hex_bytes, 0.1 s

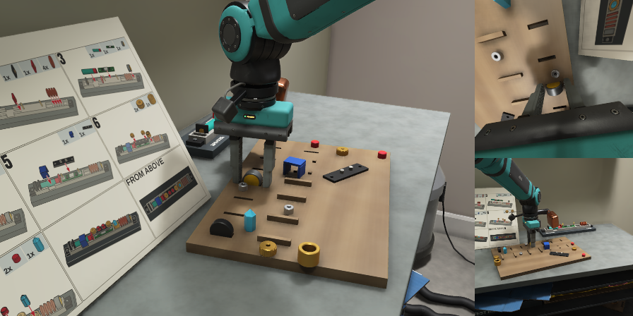R 26 330 680, 0 100 0, -96 0 29, 38. Camera 358, 0 40 92, 100 -1 0

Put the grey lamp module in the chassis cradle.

800800800800800800BF4
